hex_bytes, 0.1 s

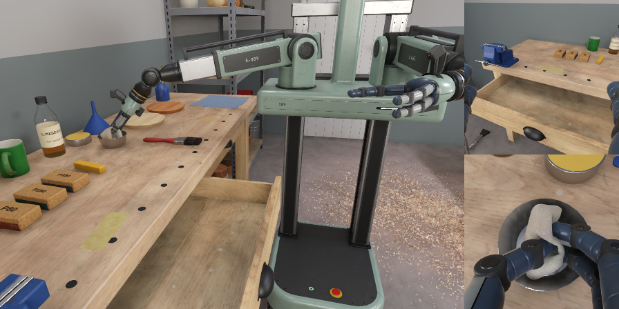R -436 358 1068, -64 76 -8, -13 0 99, 0, tips 0 6 141, 12 16 145, -12 15 146. L 274 145 595, -98 11 -17, -16 5 99, 126, tips 0 75 145, 12 -74 147, -12 -74 147. Camera 1292, -1 39 92, 100 2 0

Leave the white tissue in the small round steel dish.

800800800800800800CF58007AE80D80081D80C80082D80C800800800800800800000800800800800800800800800800
